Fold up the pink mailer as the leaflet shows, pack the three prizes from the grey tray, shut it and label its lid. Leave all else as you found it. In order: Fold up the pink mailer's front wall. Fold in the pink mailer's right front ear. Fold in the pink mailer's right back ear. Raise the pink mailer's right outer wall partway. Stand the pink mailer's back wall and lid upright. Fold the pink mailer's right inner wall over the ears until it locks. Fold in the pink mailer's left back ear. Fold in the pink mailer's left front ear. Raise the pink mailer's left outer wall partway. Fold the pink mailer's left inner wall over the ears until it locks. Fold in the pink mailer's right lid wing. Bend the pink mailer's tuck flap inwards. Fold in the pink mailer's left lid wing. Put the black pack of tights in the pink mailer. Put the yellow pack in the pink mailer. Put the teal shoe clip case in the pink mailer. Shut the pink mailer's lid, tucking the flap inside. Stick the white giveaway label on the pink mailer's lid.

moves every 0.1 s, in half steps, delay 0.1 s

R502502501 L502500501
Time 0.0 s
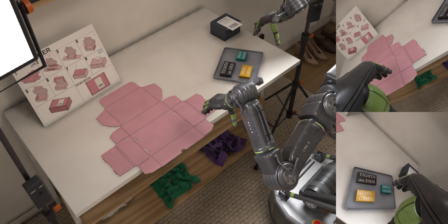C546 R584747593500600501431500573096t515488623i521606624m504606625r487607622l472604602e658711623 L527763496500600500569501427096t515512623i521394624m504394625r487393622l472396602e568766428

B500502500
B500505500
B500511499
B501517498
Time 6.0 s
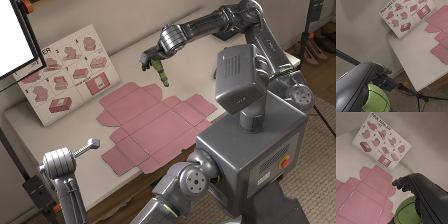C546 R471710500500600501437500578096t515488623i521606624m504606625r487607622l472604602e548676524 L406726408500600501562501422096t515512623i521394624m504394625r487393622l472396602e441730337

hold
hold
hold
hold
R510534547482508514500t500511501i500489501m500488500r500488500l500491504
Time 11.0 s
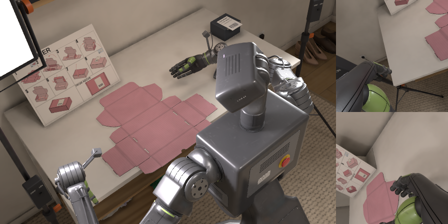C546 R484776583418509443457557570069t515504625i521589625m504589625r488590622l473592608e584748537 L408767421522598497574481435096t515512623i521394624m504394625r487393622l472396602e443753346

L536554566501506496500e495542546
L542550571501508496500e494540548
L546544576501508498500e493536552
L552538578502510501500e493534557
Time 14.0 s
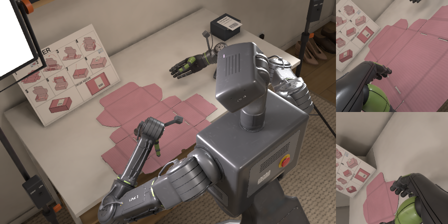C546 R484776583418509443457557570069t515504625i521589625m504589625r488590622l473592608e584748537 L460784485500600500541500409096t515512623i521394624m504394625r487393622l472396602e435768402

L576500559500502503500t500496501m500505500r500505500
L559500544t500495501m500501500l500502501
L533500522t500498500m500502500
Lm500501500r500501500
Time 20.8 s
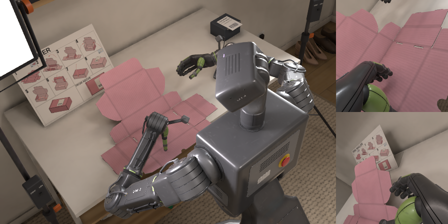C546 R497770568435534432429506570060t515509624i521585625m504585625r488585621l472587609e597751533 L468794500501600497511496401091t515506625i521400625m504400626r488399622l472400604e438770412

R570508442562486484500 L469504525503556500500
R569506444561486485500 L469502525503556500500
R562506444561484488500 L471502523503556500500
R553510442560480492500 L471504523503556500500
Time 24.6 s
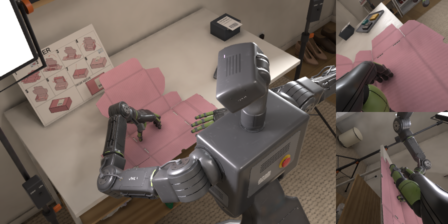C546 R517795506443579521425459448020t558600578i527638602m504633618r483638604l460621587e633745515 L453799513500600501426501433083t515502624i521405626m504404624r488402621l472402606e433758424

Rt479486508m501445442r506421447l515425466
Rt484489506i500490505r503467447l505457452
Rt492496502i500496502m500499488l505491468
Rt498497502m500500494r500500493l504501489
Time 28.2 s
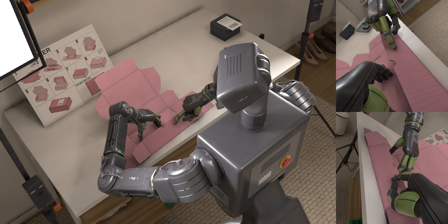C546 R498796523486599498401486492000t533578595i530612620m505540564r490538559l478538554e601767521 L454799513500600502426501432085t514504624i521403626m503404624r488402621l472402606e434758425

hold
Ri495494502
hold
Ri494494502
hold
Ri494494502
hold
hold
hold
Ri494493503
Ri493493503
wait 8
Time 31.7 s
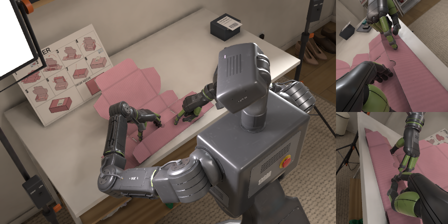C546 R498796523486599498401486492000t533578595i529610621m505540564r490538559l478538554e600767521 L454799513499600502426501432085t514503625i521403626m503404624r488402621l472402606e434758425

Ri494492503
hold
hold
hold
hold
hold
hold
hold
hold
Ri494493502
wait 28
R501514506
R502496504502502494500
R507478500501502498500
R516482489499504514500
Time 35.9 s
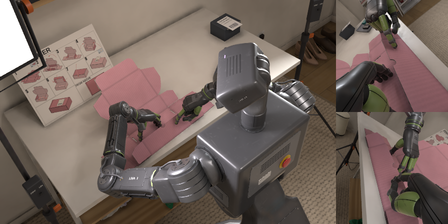C546 R498794523486599499401486492000t533578595i526606623m505540564r490538559l478538554e600767522 L453799513500600502426501432085t514504625i521403626m504404624r488402621l472402606e434758425

R523496475499502529500i497498500
R531508465500500530500
R533512462504500528500
R529516464513496522500i504505499
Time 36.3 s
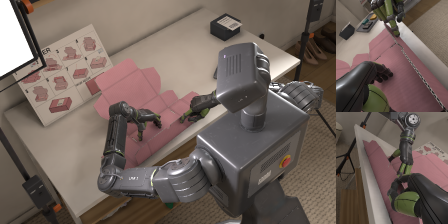C546 R503792517468595498406467492000t533578595i522602623m505540564r490538559l478538554e613766517 L453799513500600502426501432085t515504625i521403626m504404624r488402621l472402606e433758425

R525516469519492514500i506507498
R516510482514494505500
R505506494504498501500i503503499
hold
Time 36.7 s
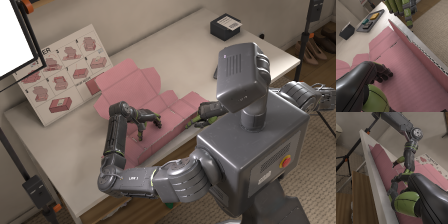C546 R507794512459591506410460485000t533578595i528609621m505540564r490538559l478538554e623764511 L453799513500600502426501432085t514504625i521403626m504404624r488402621l472402606e433758425

hold
hold
hold
R497504500
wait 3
R516504492497498500500 L521506488497494500500
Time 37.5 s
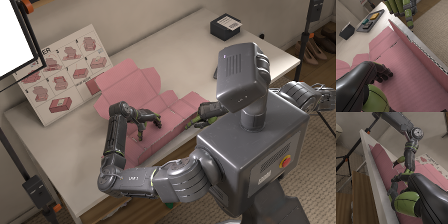C546 R507794512459591506410460485000t533578595i529610621m505540564r490538559l478538554e623764511 L453799513500600502426501432085t514504625i521403626m504404624r488402621l472402606e433758425

R536504485496498499500 L544488485497488500500t501500500i500499500m500498501r500499500l500499500
R546504482496498499500 L563484472498490499500t500503500i500497500m500497501r500498500l500498499
R545504479494496501500 L569490461m500497501r500497500
R544506481493496500500 L559500461i500498500m500498500r500498500
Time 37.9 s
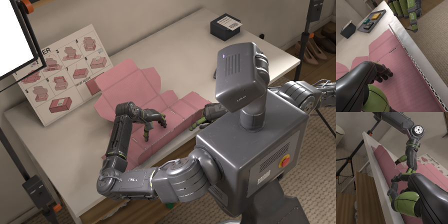C546 R513795509459591503410460485000t533578595i529610621m505540564r490538559l478538554e629757511 L462797510500600500430500428087t515504625i521402626m504402625r488401622l472401605e433760422

R544506481494496498500 L545502466l500497499
R544506481494494498500 L535502466500502500500
R543506482493494500500 L527502463500506500500
R540508490496492499500e513438512 L523502462500506500500
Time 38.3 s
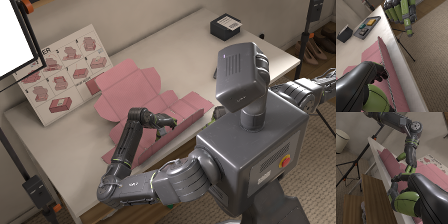C546 R523796505460591497410460484000t533578595i529610621m505540564r490538559l478538554e636743513 L473797502500600500430500428091t514506625i521400626m504400625r488400622l472401605e433762416

R536510499497492498500e508456506 L523502462500506500500
R530510507497490498500 L524502461500506500500
R523512519498484499500 L526502462498506499500
R516512529498480499500 L509502472498506499500t501492500i500509500m500505500r500505500l500505503
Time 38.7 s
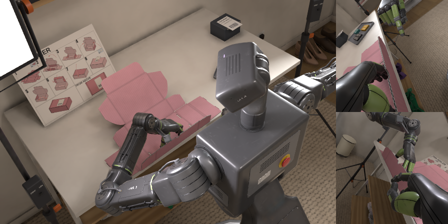C546 R531797505461592492410460480000t533578595i529610621m505540564r490538559l478538554e639733514 L478797494499600501427500432091t514506625i521400626m504400625r488400622l472400605e432763411

R510510537498480499500 L470502497t501491500i500510500l500507503
R506510539501480498500 L437504518t500490499i500510499m500511500r500511500l500509504
R504512538501478498500 L425504527t500492500i500502500m500504500r500507500l500503501
R504514538500478497500 L438512524t500499500i500501500m500502500r500502500l500501500
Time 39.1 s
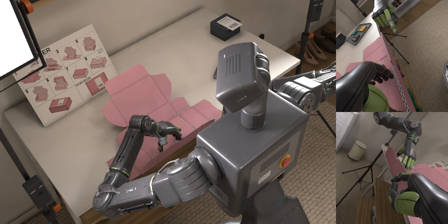C546 R534799512463592486414461467000t533578595i529610621m505540564r490538559l478538554e638738513 L473797493500600500425500434073t515497625i521411626m504407625r488406622l473409609e431762409

R504514538500480497500 L465528514t500494500i500505500m500502500r500502500
R503510530501484498500 L490536503t501482499i500512500m500506500
R502506514501490498500 L500528497t500498500i500501500m500501500
L498528496t500487500i500505500m500504500
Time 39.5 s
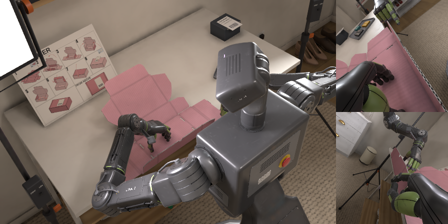C546 R535801520467592481420462454000t533578595i529610621m505540564r490538559l478538554e633747514 L464799496500600501425501434067t516495625i521414625m504410625r488411622l473413610e431761410

Lt500483499i500507500m500505500
Lt500487499i500505500m500504500
R491500508 Lt499493500i500503500m500502500
R475498531 L499532494t499497500i500502500
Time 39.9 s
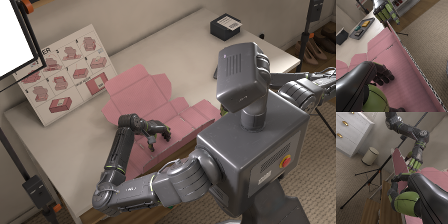C546 R535802520468593481420462453000t533578595i529610621m505540564r490538559l478538554e632748514 L464799496500600501425501434060t516490624i521415625m504414625r488412622l473413610e431761410

R455494547 Lt499499500i500501500
R446492549 Lt499500500i499500500
R441490539 Lt499501500i500499500m500499500
R435490521 Lm500499501
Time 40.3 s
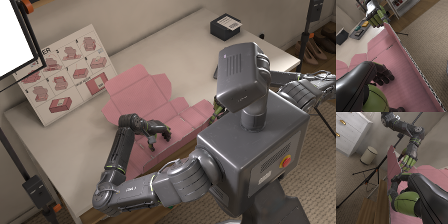C546 R527800529468593480420462453000t533578595i529609622m505540564r490538559l478538554e624754518 L465799497500600501425501434061t516490624i521415625m504414625r488412622l473413610e431761410

R430492503500498500500i499502499 Lt499501501
R431498489500492500500
R434506478500480500500i499503499 Lt499502501
R441508476500462500500 Lt499502500i500498500
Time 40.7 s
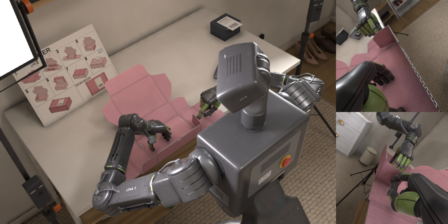C546 R513798530469593480422463450000t533578595i529608622m505540564r490538559l478538554e611761522 L465799497500600501425500434061t516490624i521415625m504415625r488412622l473413610e431761410

R447508473500450500500
R454508468500446500500
R465508467500450500500i500502500
R481508466500462500500e443496510
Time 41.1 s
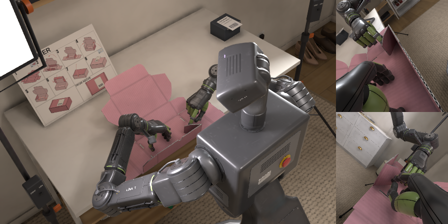C546 R502800524477593470443462427000t533578595i528610621m505540564r490538559l478538554e590765526 L465799497500600501425501434061t516491624i521415625m504415625r488412622l473413610e431761410

R496506482500488500500 L498532493
R515500521500526500500i501502499
R533496547500554500500i501502499
R550494547500566500500
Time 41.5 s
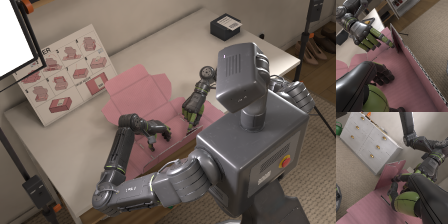C546 R501800521480593468449463422000t533578595i528612621m505540564r490538559l478538554e587764527 L464799497500600501425501434061t516491624i522415625m505414625r488412622l473413610e431761410

R563496536500560500500i500498500
R577496530500542500500i500497501
R577492534500530500500
R555480551500532500500e568454488
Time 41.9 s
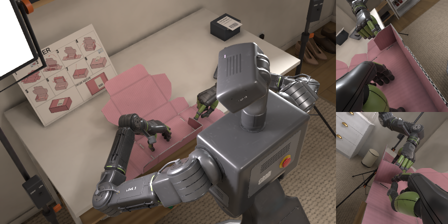C546 R514798530469593480422462450000t533578595i529611621m505540564r490538559l478538554e612760522 L465799497500600501425501434061t516491624i521415625m505415625r488412622l473413610e431761410

R526476569500536500500e537462500
R500486584500530500500
R478502593498520499500
R461516600
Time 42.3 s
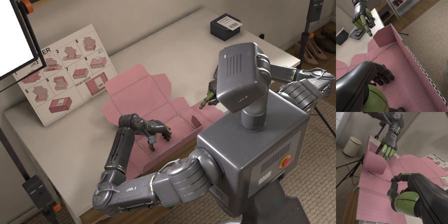C546 R521794545464593488412462470000t533578595i529610622m505540564r490538559l478538554e620754521 L465799497500600501425501434061t516491624i521415625m504415625r488412622l473413610e431761410

R449526599
R438532594
R429532569
R416530520
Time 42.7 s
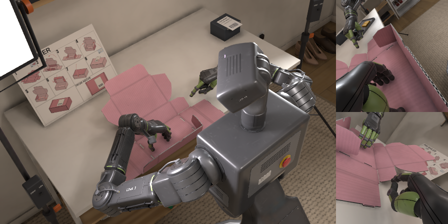C546 R511798567464592488411462474000t533578595i529610622m505540564r490538559l478538554e599759528 L465799497500600501425501434061t516491624i521415625m504415625r488412622l473413610e431761410

R431522476
R483510452503496500500e522508491
R526494445503490500500
R537482443500484500500
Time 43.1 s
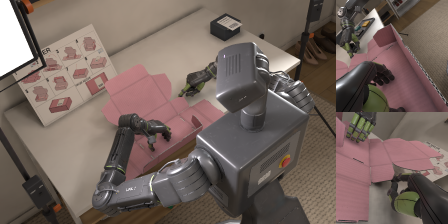C546 R499802565464593489412462473000t533578595i528610621m505540564r490538559l478538554e589761529 L464799497500600501425501434061t516491624i522415625m505415625r488412622l473413610e431761410

R520474443500482500500
R491466446501482498500
R470468443502494494500i501500500
R461478439502522487500
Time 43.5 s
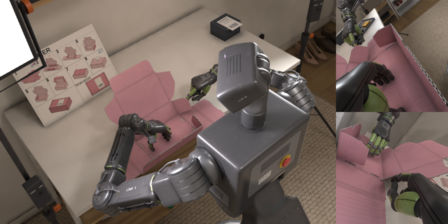C546 R504796553466593485415463462000t533578595i528609622m505540564r490538559l478538554e598760528 L465799497500600501425501434061t516491624i522415625m505415625r488412622l473413610e431761410

R459492437503544482500i501501499
R453504443504550481500i501502499
R447514453503548480500
R450522473501536486500i501502499
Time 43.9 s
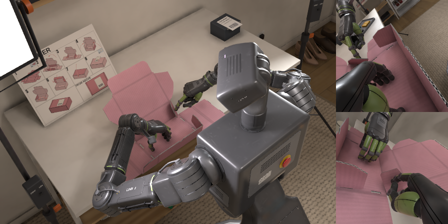C546 R496794540476597495404475484000t533578595i529608622m505540564r490538559l478538554e601758528 L465799497500600501425501434061t516491624i521415625m504415625r488412622l473413610e431761410

R466528492500520493500i501502499
R505508506500496503500
R541480515499474512500
R552476534497460518500
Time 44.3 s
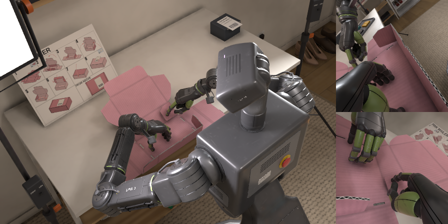C546 R490797536481598499402481498000t533578595i530611621m505540564r490538559l478538554e596760528 L464799497500600501425501434061t516491624i521415625m505415625r488412622l473413610e431761410

R546490549496456519500
R537502565496456519500i499499500
R532514574495458516500i499499501
R539518544495474514500
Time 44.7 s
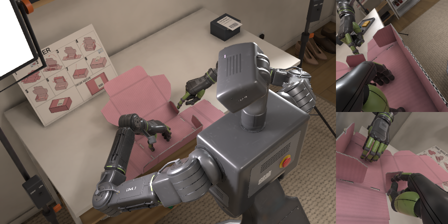C546 R500793546470595489411468469000t533578595i530611621m505540564r490538559l478538554e601757529 L465799497500600501425501434061t516491624i521415625m504415625r488412622l473413610e431761410

R556516492496496512500
R570516460497512510500
R570514452497516510500
R569514451497516510500
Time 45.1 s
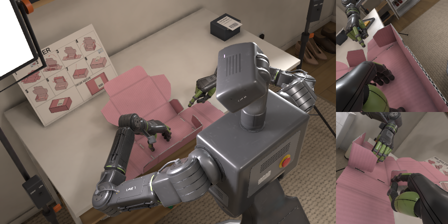C546 R511796547461591483417458464000t533578595i529610622m505540564r490538559l478538554e609759524 L465799497500600501425501434061t516491624i522415625m505415625r488412622l473413610e431761410

R566514452496514509500e591468455
R566514452496516509500
R567516453497518510500e579456451
R565520456496518512500e569464447
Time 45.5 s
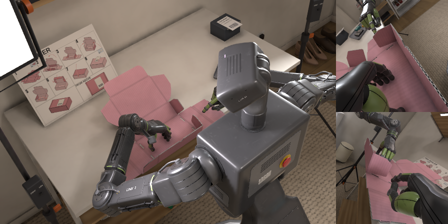C546 R526798536452587486417450475000t533578595i529610622m505540564r490538559l478538554e629752514 L465799497500600501425501434061t516491624i521415625m505415625r488412622l473413610e431761410

R558524466496522515500e555486439
R553528472497524518500e545514419
R553538475497526518500e533548388
R555552476497530518500e515574362
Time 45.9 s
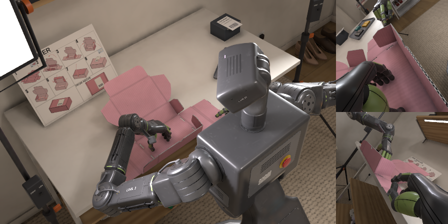C546 R538802529440580493421440489000t533578595i529610622m505540564r490538559l478538554e643749500 L465799497500600501425501434061t516491624i521415625m504415625r488412622l473413610e431761410

R536566485497522510500e488578389
R504572501e466564455
R479552522e466542509
R469522535e473522533
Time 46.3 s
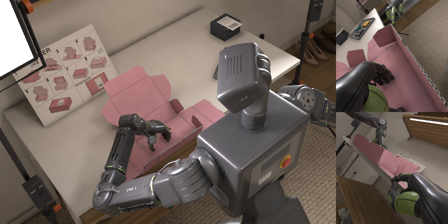C546 R545814526433574502426433502000t533578595i529610622m505540564r490538559l478538554e641764478 L465799497500600501425501434061t516491624i521415625m504415625r488412622l473413610e431761410

R472484531500496500500e487500540
R476450522500490500500e504476545
R464440515500478500500
R445448517500464500500i500501499
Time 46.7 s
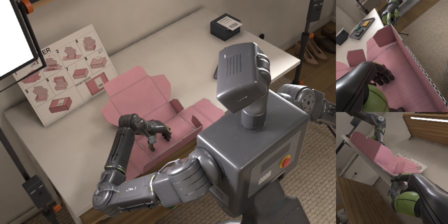C546 R540811532433574499426433499000t533578595i529609622m505540564r490538559l478538554e638765487 L465799497500600501425501434061t516491624i521415625m504415625r488412622l473413610e431761410

R430464518499454502500i499502499e435512591
R422474517497448500500e407530585
R419478512500450497500
R418480509503454492500i500503499
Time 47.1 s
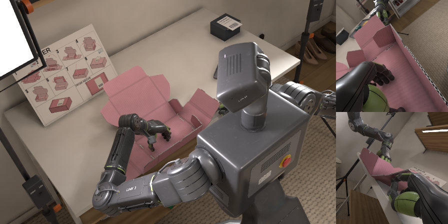C546 R527802535436574477430432476000t533578595i529609622m505540564r490538559l478538554e625767505 L464799497500600501425501433061t516491624i521415625m504415625r488412622l473413610e431761410

R419476505509462484500
R422470497515474476500i500503498
R464480508508488489500i500503498
R520498530493498512500i500504498
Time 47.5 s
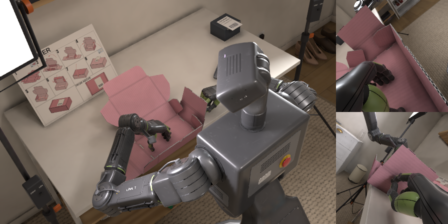C546 R511797535454582466433443452000t533578595i529608622m505540564r490538559l478538554e605767520 L464799497500600501425501433061t517491624i521415625m504415625r488412622l473413610e431761410

R559508548487500518500i500503499
R572506558493500510500
R572494561500500500500
R570484557504500495500i500499501e519466521
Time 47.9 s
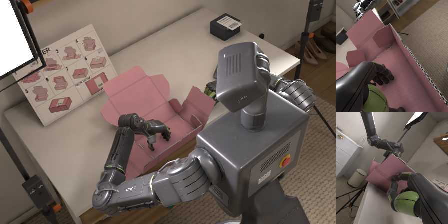C546 R520796544449577461439436454000t533578595i529611620m505540564r490538559l478538554e604766521 L464799497500600501425501433061t517491624i521415625m504415625r488412622l473413610e431761410

R549484539504500495500
R520494517
R500502503
hold
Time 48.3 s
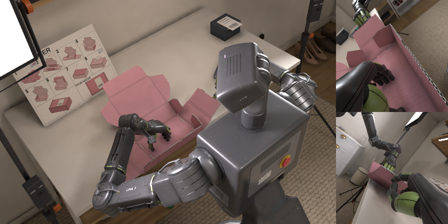C546 R531793553450578463437438453000t533578595i529610621m505540564r490538559l478538554e606761524 L464799497500600501425501433061t517491624i521415625m504415625r488412622l473413610e431761410

hold
hold
R507468510512496484500
R512436517523496469500
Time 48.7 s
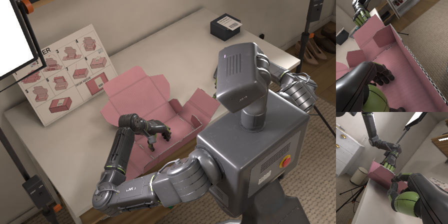C546 R531793553452580463436439452000t533578595i529610621m505540564r490538559l478538554e607761524 L464799497500600501425501433061t517491624i521415625m504415625r488412622l473413610e431761410

R499432494519516467500
R480442463513538472500
R471444446511548476500
R464442441508552476500
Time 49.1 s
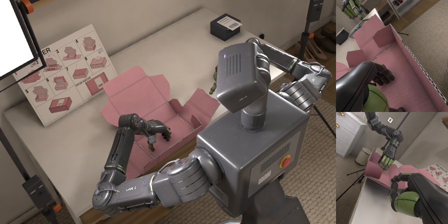C546 R531779550468593482417463458000t533578595i529610621m505540564r490538559l478538554e618750525 L464799497500600501425501433061t517491624i521415625m504415625r488412622l473413610e431761410

R461448441505550476500
R460458443504548478500
R456472442501548478500
R448488442495548479500
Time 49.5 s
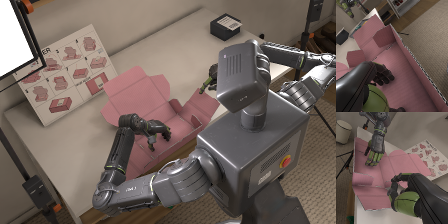C546 R524769537482598496402482491000t533578595i529610621m505540564r490538559l478538554e627738524 L464799497500600501425501433061t516491624i521415625m504415625r488412622l473413610e431761410

R441502442490550480500
R434512441485554479500
R432516440484554478500
R432518437487554478500
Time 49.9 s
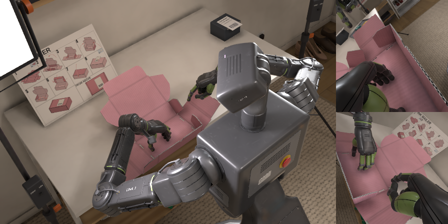C546 R512770524496600492404498529000t533578595i529610621m505540564r490538559l478538554e611746531 L464799497500600501425501433061t516491624i521415625m504415625r488412622l473413610e431761410

R432518437487556478500
R432520437484556478500e347524501
R438520439485550479500e366496500
R450516450489542482500e394480499
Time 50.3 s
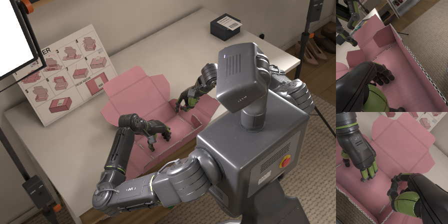C546 R498773510507598481425517564000t533578595i529610621m505540564r490538559l478538554e579755533 L464799497500600501425501433061t517491624i521415625m504415625r488412622l473413610e431761410

R465512467492530487500e426484495
R482506484498514493500e464490498
R495504496498504499500
hold
